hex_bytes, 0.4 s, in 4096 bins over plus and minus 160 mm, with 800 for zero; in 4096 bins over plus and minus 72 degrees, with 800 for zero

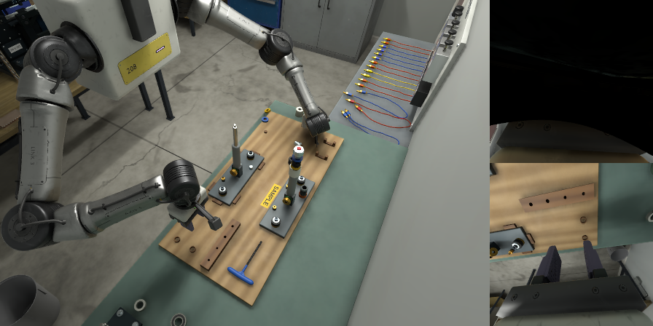R -150 705 391, 0 100 1, -52 1 -86, 40. L 276 841 935, 10 57 81, -99 0 13, 22. Base. Camera 865, -1 77 64, 100 1 0

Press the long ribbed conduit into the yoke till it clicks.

80080080080080080092F7658806D981B8917D1E24800800800
